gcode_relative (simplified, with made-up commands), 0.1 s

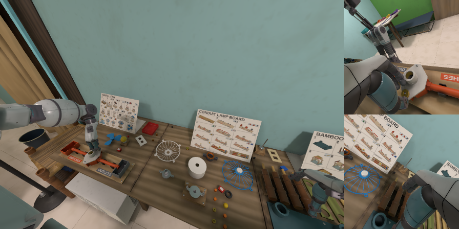R 495 -430 990, -7 0 -100, 100 0 -7, 119, tips 21 -14 152, 30 130 154, 6 130 154. L 432 698 895, 1 0 -100, 69 72 1, 29, tips 21 -33 153, 33 -83 154, 9 -83 154. Base. Camera 126 29 1552, 76 27 -60, 34 -94 0

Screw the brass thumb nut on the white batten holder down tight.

T2 G91 G1 X0.3 Y0.3 Z-1.2 A0.0 B0.1 C4.6 S31.1
T2 M100 (index) 0.2 -1.4 0.0
